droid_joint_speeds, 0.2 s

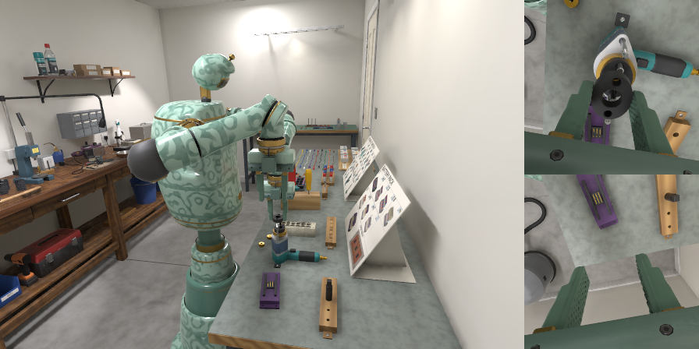R joints 121 86 -100 121 148 -131 -2, 331 -413 326, 0 0 -100, 100 -8 0, 48. L joints 98 -23 -108 75 124 -85 25, 318 -187 164, -1 -2 -100, 100 -9 -1, 37. Torso joints 422. Base. Camera 419 -1145 613, -15 94 -29, 99 14 -4

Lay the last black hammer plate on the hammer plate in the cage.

[-0.02, 0.00, -0.01, 0.00, -0.04, 0.04, -0.03, 0.57, -0.16, -0.05, -0.05, -0.13, -0.10, -0.10, 0.05, 0.76, 0.008, 0.000, 0.000, 0.00]
